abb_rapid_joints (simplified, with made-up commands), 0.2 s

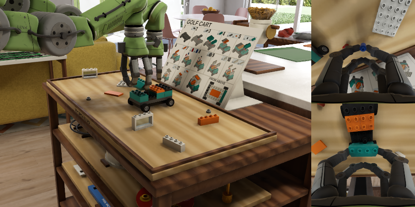R joints -21 -16 84 41 126 139 -122, 480 -45 104, 1 0 -100, -1 -100 0, 56, tips 19 -35 146, 18 37 146, -18 5 139, -18 -5 139. L joints -9 37 20 44 135 126 25, 644 106 62, 0 0 -100, 49 87 0, 9, tips 18 12 145, 18 -13 146, -18 -4 146, -18 6 145. Torso joints 758. Base. Camera -14 -950 404, 50 80 -34, 85 -53 1
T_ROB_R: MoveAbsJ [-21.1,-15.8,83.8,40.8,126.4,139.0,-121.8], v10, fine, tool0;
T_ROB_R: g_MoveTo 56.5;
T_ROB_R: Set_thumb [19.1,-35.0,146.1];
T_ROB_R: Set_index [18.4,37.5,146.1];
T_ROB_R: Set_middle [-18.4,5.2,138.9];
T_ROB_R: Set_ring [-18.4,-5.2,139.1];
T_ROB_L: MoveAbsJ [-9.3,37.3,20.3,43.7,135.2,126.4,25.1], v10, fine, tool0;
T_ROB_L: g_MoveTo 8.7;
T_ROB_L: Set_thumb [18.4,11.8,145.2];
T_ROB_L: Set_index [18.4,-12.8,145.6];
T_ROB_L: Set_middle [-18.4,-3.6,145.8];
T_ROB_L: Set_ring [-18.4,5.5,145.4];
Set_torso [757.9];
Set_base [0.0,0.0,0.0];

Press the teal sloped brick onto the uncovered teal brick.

T_ROB_R: MoveAbsJ [-21.7,-16.0,83.1,41.2,127.4,138.2,-122.1], v40, fine, tool0;
T_ROB_R: g_MoveTo 41.7;
T_ROB_R: Set_thumb [18.9,1.3,133.1];
T_ROB_R: Set_index [18.4,-13.7,125.1];
T_ROB_R: Set_middle [-18.4,-10.3,129.3];
T_ROB_R: Set_ring [-18.4,10.8,130.3];
T_ROB_L: MoveAbsJ [-9.3,37.4,20.2,43.7,135.3,126.3,25.2], v10, fine, tool0;
T_ROB_L: g_MoveTo 0.0;
T_ROB_L: Set_thumb [18.4,-15.4,129.1];
T_ROB_L: Set_index [18.4,26.5,119.3];
T_ROB_L: Set_middle [-18.4,35.6,114.2];
T_ROB_L: Set_ring [-18.4,-32.3,115.9];
Set_base [-0.2,0.1,0.0];
